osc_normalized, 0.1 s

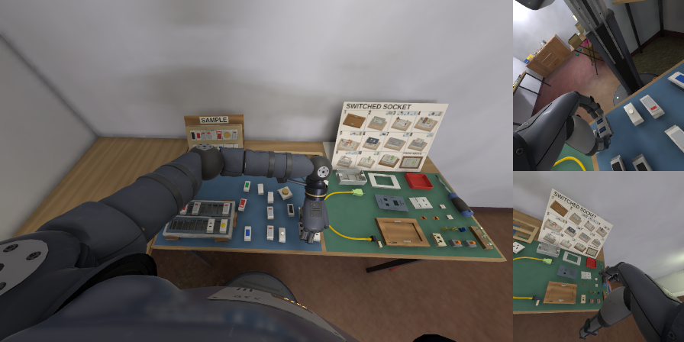R 360 -472 350, 0 0 -100, 97 -25 0, 96, tips 15 -12 123, 21 106 124, 4 106 125, -13 107 122, -28 104 102. L 346 -94 79, 1 0 -100, 98 19 1, 41, tips 15 -19 124, 23 -75 125, 6 -75 125, -10 -41 58, -22 -41 53. Base. Camera 122 15 656, 59 14 -80, 23 -97 0

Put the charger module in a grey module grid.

[0.000, 0.000, 0.000, 0.000, 0.000, 0.000, -1.00, 0.000, 0.000, 0.000, 0.000, 0.000, 0.000, 0.000, 0.000, 0.000, 0.000, 0.000, 0.000, 0.000, 0.000, 0.000, -0.031, 0.166, 0.024, 0.000, 0.000, 0.000, 0.46, -0.001, -0.008, -0.003, 0.000, 0.000, 0.000, 0.000, 0.000, 0.000, 0.000, 0.000, 0.000, 0.000, 0.000, 0.000, 0.000, 0.000, 0.000]
